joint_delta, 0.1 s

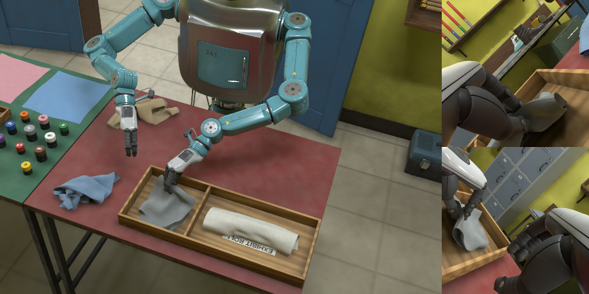R joints 66 41 -53 103 40 -54 30, 643 -148 892, 31 14 -94, 85 39 34, 35, tips 15 22 125, 21 72 126, 4 72 125. L joints 90 17 -100 75 14 -37 82, 703 0 830, 42 -17 -89, -83 34 -45, 0, tips 15 -37 125, 22 -52 126, 3 -52 126. Torso joints 210. Base. Camera 1644 384 2025, -69 -17 -70, -29 95 6

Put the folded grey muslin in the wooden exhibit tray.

R500511500502523513480499t500500500i500499500m500499500 L536495482507552482493500t502478492i498516493m502508496
